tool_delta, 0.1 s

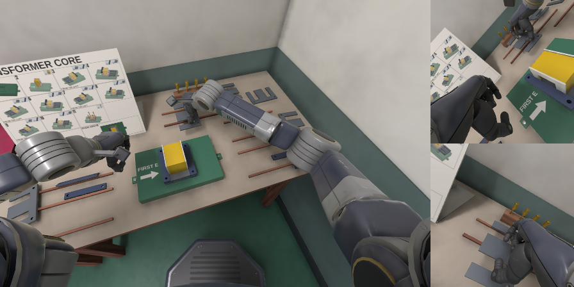R -111 534 508, -23 97 1, -32 -9 94, 23, tips 17 20 108, 17 72 109, 6 45 63, -10 42 56, -22 42 51. L -270 479 276, 0 100 0, 0 0 -100, 17, tips 17 -25 106, 17 -70 108, 6 -43 74, -10 -41 66, -22 -39 59. Base. Head 0 55. Camera 592, 0 82 57, 100 0 0

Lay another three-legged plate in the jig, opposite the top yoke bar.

R494459482504500501485t501515494i503484494m500500500r500500500l501500500 L500500500500500500499t500500500i500500500m499500500r500500500l500500499 B500500500
